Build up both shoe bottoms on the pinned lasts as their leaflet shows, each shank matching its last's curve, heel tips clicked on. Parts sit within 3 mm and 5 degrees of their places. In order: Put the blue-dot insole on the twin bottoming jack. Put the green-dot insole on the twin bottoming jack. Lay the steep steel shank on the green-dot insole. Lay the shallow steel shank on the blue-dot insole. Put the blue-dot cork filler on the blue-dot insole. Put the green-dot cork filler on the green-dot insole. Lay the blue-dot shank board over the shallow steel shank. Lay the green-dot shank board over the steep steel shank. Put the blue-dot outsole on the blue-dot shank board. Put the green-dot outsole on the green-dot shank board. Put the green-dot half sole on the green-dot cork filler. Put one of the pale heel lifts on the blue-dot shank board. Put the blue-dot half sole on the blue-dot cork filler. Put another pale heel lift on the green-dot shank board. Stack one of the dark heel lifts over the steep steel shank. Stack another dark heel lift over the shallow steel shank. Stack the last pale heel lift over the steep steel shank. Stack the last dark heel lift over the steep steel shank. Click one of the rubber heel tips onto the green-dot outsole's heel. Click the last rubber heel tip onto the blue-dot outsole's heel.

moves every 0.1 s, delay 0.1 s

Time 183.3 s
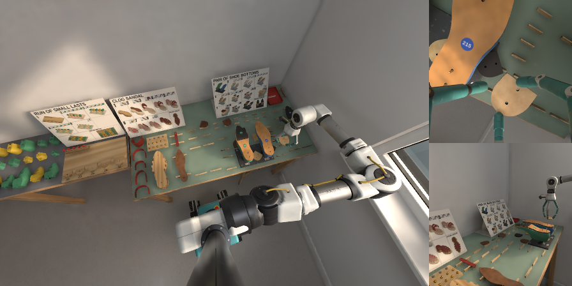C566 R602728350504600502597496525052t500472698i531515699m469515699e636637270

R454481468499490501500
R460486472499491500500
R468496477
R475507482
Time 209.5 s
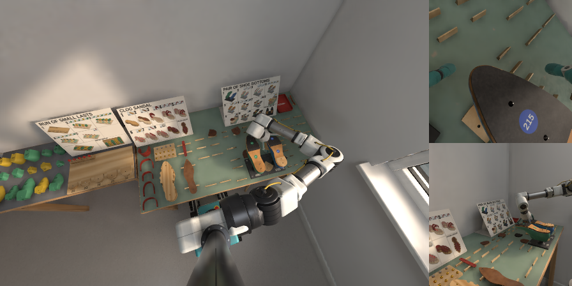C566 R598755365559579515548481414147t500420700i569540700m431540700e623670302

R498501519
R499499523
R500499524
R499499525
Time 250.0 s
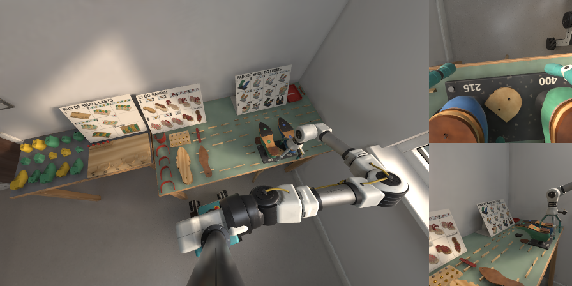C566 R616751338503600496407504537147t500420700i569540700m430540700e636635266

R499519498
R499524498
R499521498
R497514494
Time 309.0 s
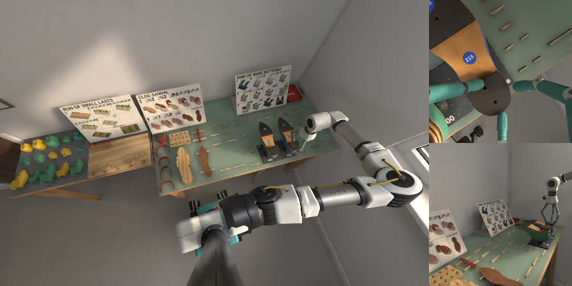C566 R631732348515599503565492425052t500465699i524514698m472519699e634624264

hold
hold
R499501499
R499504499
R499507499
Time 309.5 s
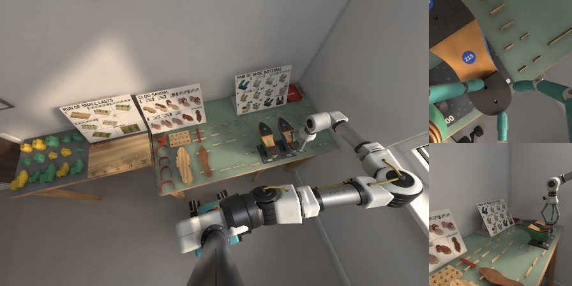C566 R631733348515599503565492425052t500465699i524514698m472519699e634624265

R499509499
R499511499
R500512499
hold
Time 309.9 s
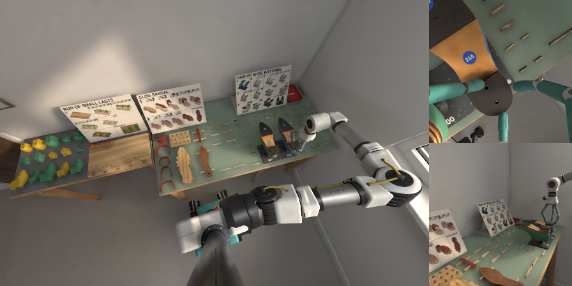C566 R632733349515599504565493424051t500467698i524514698m473521698e635625266

hold
R500507499
R500502499
R500499499
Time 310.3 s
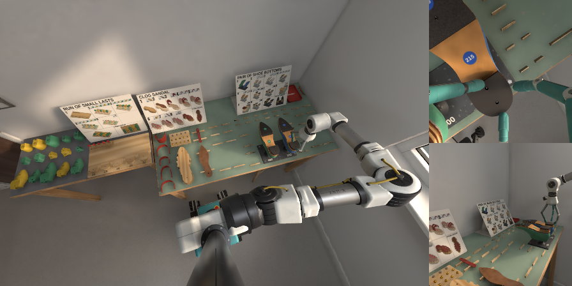C566 R632733349515599504565493424051t500467698i524514698m473521698e635625266

R500497499
R500495499
R499493499
R499492499
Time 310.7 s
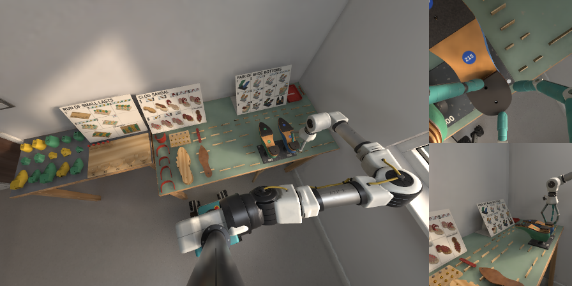C566 R631733348515599503565492425052t500465699i524514698m472519699e634624265

R498492499
Rt500505500i496498500m505497499
R499497499t500499501i503502502m497502501
R499498499
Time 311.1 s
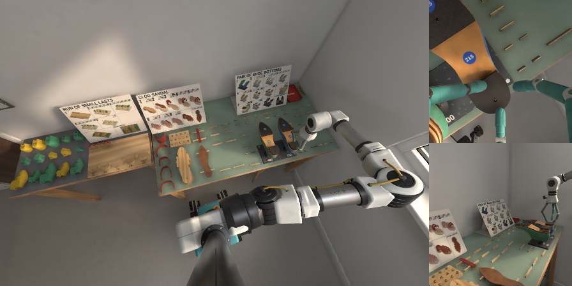C566 R631731348515599503565492425040t500472698i522513698m478512698e634623264

Rt500497501
hold
Rt500495500i504503500m495503500
Rt500490500i509505500m491506500
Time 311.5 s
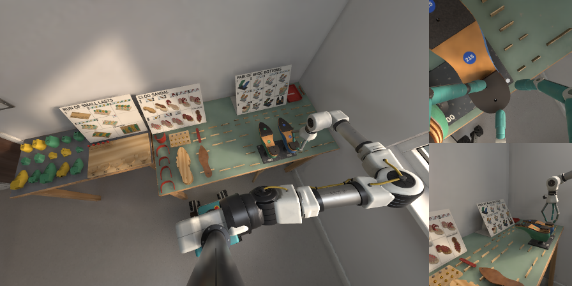C566 R631731348515599503565492425052t500467699i528516699m472516699e634623264

Rt500491500i509505500m491505500
hold
Ri502501500
hold
R499493499t500495500i504502500m496502500
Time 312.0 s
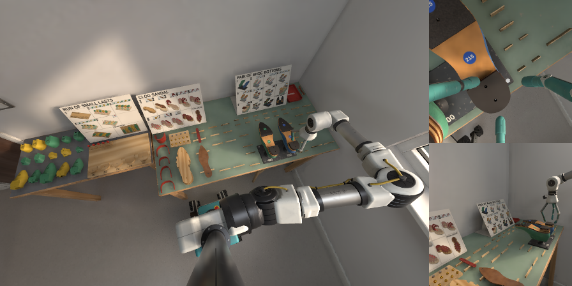C566 R631731348515599503565492425071t500459699i536521699m464521699e634623264

R499480499t500490500i509505500m491505500
R499464499t500486500i513507500m488507500
R499449498t500486500i513507500m487508500
R499443498
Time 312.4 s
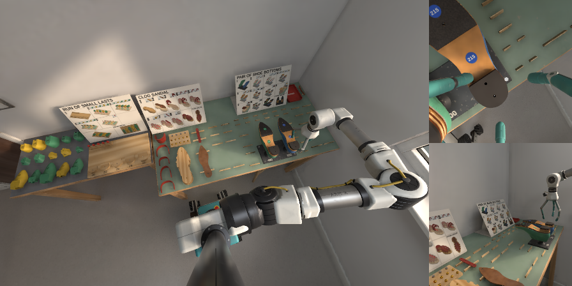C566 R631721348515599503565492425102t500443699i550528700m451528699e633620261

R499448498
R499461499i501501500
R500478499
hold
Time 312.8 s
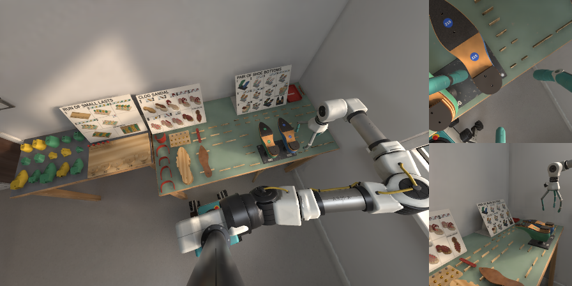C566 R631706348515599503565492425110t500439699i553531700m447531699e632616258

R499497499
hold
hold
hold
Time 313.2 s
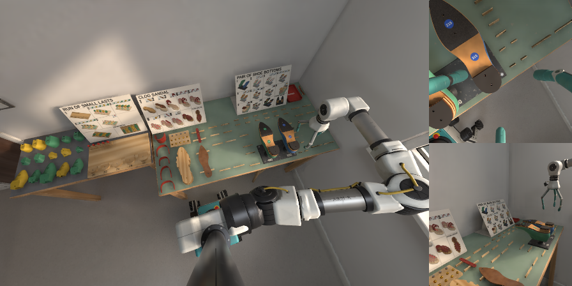C566 R631706348515599503565492425110t500439699i553531700m447531699e632616258

hold
hold
hold
hold
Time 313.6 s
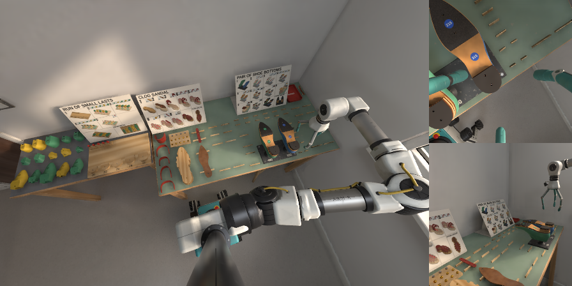C566 R631706348515599503565492425110t500439699i553531700m447531699e631616258

done
